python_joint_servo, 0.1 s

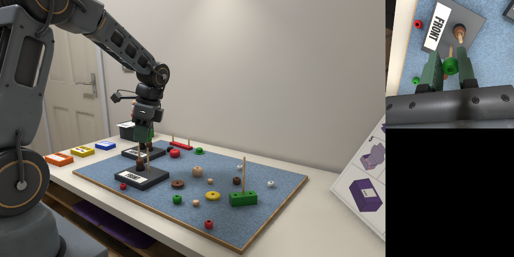R joints -7 14 109 13 64 56, 443 89 148, -14 19 -97, 82 57 -1, 23. Torso joints 424. Base. Camera -64 -521 382, 75 61 -26, 63 -78 -2
arm.servo_j([-0.127, 0.241, 1.903, 0.232, 1.124, 0.978])
arm.gripper.move(0.023)
torso.move(0.424)
base.move(0.000, 0.000, 0.000)

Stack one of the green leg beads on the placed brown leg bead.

arm.servo_j([-0.160, 0.261, 1.895, 0.256, 1.087, 1.057])
arm.gripper.move(0.019)
base.move(0.000, 0.000, -0.001)
